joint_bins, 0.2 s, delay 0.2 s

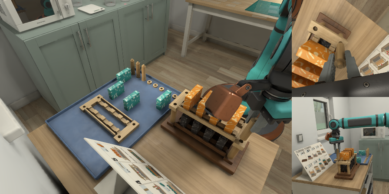R joints -11 8 82 0 90 52, 733 128 1036, 0 0 -100, 66 75 0, 21. Camera 1153 128 1436, -50 -51 -70, -71 71 -1

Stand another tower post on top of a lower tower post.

128 128 131 128 126 128 0
